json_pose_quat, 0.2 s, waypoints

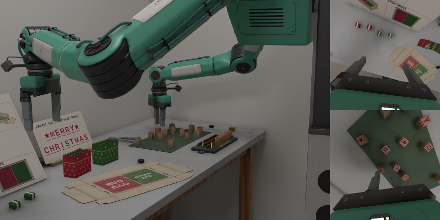R 585 -512 59, -1 0 -100, -83 56 1, 31. L 594 303 234, 0 0 -100, 0 -100 0, 110. Base. Camera -117 1284 486, 35 -92 -19, -94 -35 -1
{"right": {"position": [0.585, -0.512, 0.059], "rotation": [0.002, 0.470, -0.883, -0.003], "gripper": 0.031}, "left": {"position": [0.594, 0.303, 0.234], "rotation": [0.000, -1.000, 0.000, 0.001], "gripper": 0.110}, "base": [0.000, 0.000, 0.000]}

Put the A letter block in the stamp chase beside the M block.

{"right": {"position": [0.597, -0.518, 0.056], "rotation": [-0.001, 0.465, -0.885, 0.002]}, "left": {"rotation": [0.000, -1.000, 0.000, 0.000]}}
